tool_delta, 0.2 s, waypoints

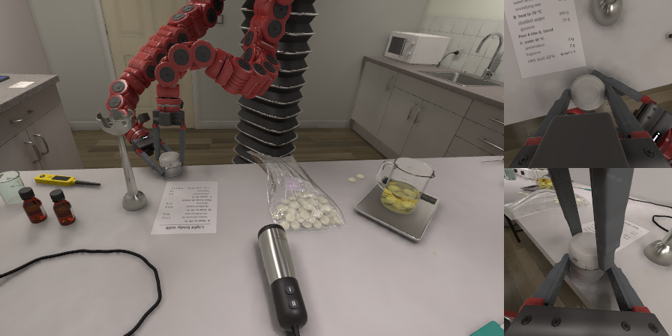R -224 440 685, 75 36 -55, -59 0 -81, 61. L -222 403 686, 0 97 -26, -100 0 1, 61. Camera 1337, 3 53 85, 100 -6 0

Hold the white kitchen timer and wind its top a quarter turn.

R500499501501500499490 L500500501490500538490
